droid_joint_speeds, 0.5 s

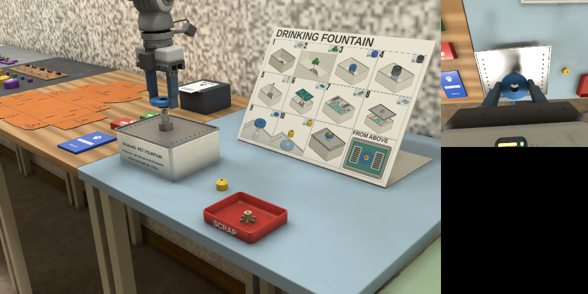R joints -24 39 78 0 64 12, 635 253 149, -1 0 -100, 20 -98 0, 57. Torso joints 497. Camera 150 -690 444, 52 77 -37, 82 -57 -6

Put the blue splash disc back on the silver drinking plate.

[0.00, 0.02, 0.03, 0.00, -0.05, 0.00, 0.57, 0.000]
